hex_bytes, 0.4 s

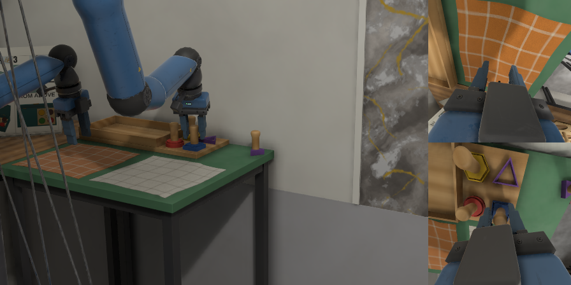R -66 501 1885, 6 97 25, 98 0 -22, 38. L -383 487 1833, 9 98 15, -53 17 -83, 47. Base. Camera 1360, -1 27 96, 100 2 0

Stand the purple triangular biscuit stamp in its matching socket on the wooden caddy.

86280269D80080080097C800800800800800800806800800800
